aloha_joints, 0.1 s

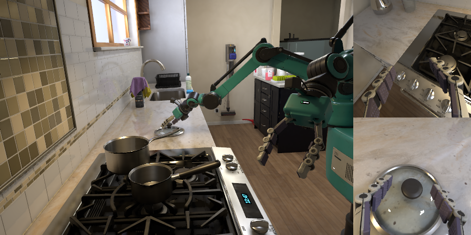R joints 21 66 132 156 -45 33, 799 -552 54, 56 -52 -64, -69 -73 0, 81. L joints 20 6 133 156 -45 32, 533 436 257, 57 51 -64, 67 -75 0, 71. Torso joints 264. Camera 737 919 497, 1 -96 -27, -100 1 -6
[0.350, 0.111, 2.328, 2.730, -0.777, 0.555, 0.62, 0.367, 1.157, 2.297, 2.718, -0.781, 0.569, 0.70, 0.264]

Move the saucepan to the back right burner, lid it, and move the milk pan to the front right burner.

[0.350, 0.111, 2.328, 2.729, -0.777, 0.555, 0.62, 0.369, 1.158, 2.295, 2.720, -0.781, 0.566, 0.35, 0.264]
